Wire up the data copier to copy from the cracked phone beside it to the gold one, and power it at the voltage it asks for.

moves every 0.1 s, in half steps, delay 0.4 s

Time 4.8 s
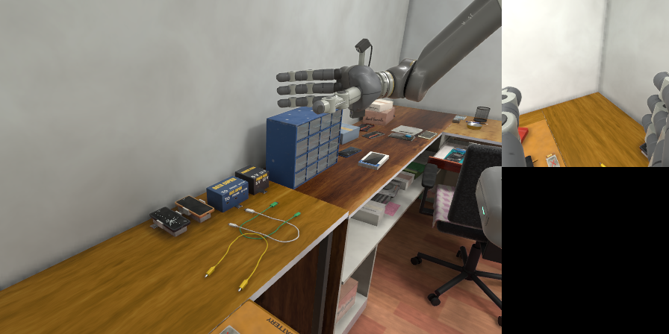C524 R526534420405507471471501596152t500408676i530590678m500590678r470590678e654459410

hold
B505500500
B517500500
B533500500
B545500500
B551500500
B550500500
B543500500
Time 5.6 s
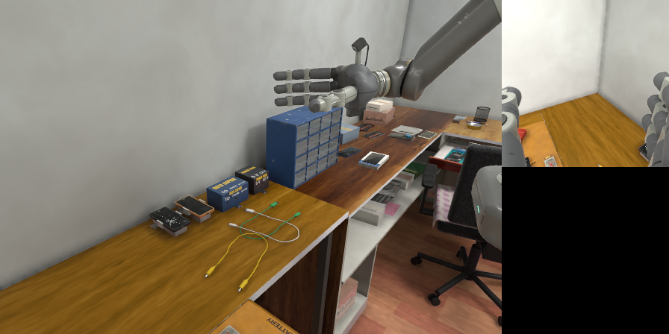C524 R522534422405507471471501596152t500408676i530590678m500590678r470590678e651459411

B531500500
B515500500
hold
hold
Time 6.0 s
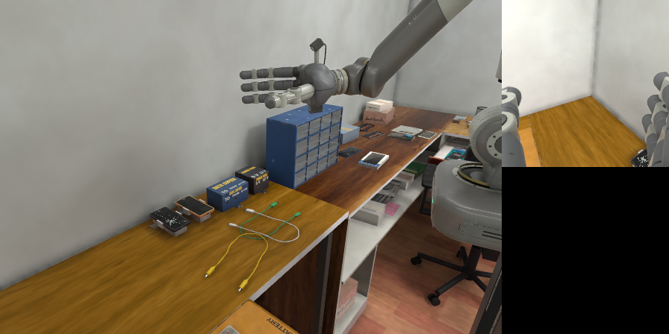C524 R502535432405507471471501596152t500408676i530590678m500590678r470590678e633459421

hold
hold
hold
hold
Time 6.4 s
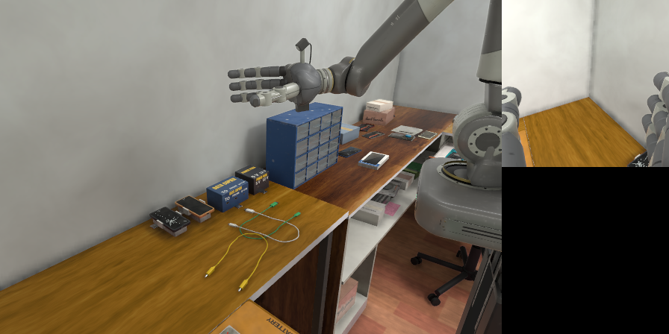C524 R497534435405507471471501596152t500408676i530590678m500590678r470590678e625459425

hold
hold
hold
Ri500504498r500504498
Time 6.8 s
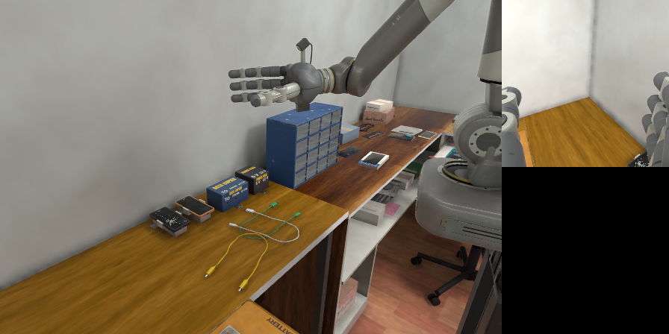C524 R497534435405507471471501596152t500408676i530590678m500590678r470590678e625459425

Ri500515493r500515493
Ri500524487r500524487
Ri500528483r500528483
Ri500522484r500522484
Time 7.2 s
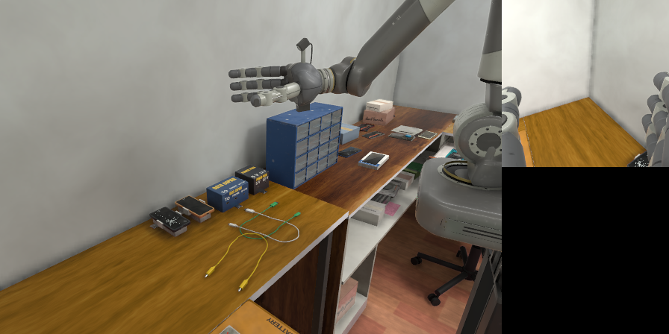C524 R497534435405507471471501596152t500408676i530590678m500590678r470590678e625459425

Ri500512490r500512490
hold
Ri500505496r500505496
Rt500503500i500504496m500498500r500504496
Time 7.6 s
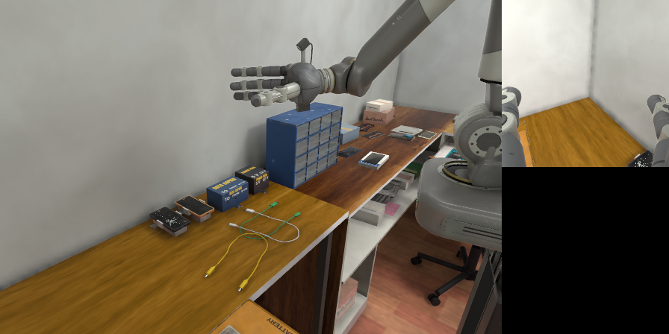C524 R497534435405507471471501596152t500407676i530620661m500590678r470620661e625459425

R500518512511498497500t500511500m500489500
R500542525527496492500t500512500m500488500
R500560538538494489500t500511499m500489499
R500568546543492487500t500509499m500490499
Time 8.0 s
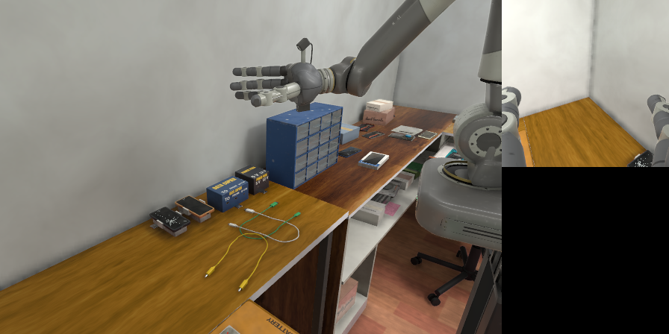C524 R497534435405507471471501596152t500407676i530622659m500590678r470622659e625459425

R501576548547488485500t500507500m500489500
R500578550550486484500t500506500m500488500
R500580550550484484500t500506500m500488500
R501580548548480483500t500507500m500488500
